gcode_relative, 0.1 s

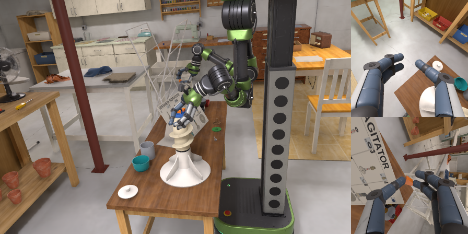R 453 -264 346, 77 -15 -62, 57 -30 77, 16, tips 0 -16 145, 12 20 147, -12 13 148. L 316 551 422, 52 57 -64, 71 -70 -4, 24, tips 0 21 146, 12 -20 146, -12 -19 146. Base. Camera 90 1436 852, 22 -89 -41, -97 -20 -10

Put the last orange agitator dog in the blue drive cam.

T1 G91 G1 X0.8 Y24.4 Z0.7 A2.3 B0.8 C-1.7 S0.7
T2 G91 G1 X0.0 Y0.0 Z0.0 A0.0 B0.0 C0.0 S23.7
